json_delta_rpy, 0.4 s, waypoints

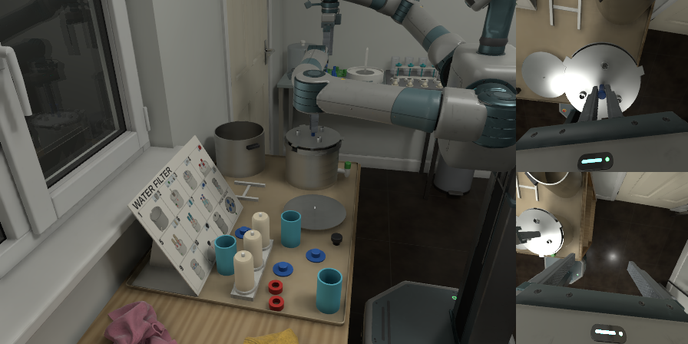R 525 -471 404, 0 0 -100, 0 -100 0, 128. L 533 -180 212, 0 -1 -100, 28 -96 1, 17. Base. Camera 362 1202 790, 24 -84 -48, -97 -25 -3

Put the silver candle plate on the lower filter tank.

{"right": {"position": {"x": -0.2, "y": 0.0, "z": 0.0}, "rotation": {"roll": -0.1, "pitch": 0.0, "yaw": 0.0}}, "left": {"position": {"x": 1.1, "y": 0.4, "z": -4.2}, "grip": 0.00}}
